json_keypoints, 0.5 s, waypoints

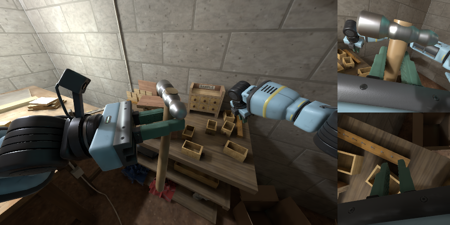R 664 -456 944, 10 -49 -87, -99 -11 -5, 16. L 364 -29 1204, 18 -98 4, -98 -18 0, 24. Base. Head -4 35. Camera 202 -7 1331, 82 -6 -57, -7 -100 0
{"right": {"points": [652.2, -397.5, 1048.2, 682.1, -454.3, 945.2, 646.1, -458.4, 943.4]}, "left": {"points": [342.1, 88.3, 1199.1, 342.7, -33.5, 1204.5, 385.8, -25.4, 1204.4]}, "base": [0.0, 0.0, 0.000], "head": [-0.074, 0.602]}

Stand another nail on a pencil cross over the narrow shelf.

{"right": {"points": [660.8, -407.2, 1011.9, 693.5, -467.3, 911.7, 658.5, -476.8, 912.6]}, "left": {"points": [341.8, 88.3, 1199.8, 354.1, -31.3, 1205.2, 373.8, -27.6, 1205.2]}, "base": [0.1, 0.1, 0.000], "head": [-0.071, 0.602]}
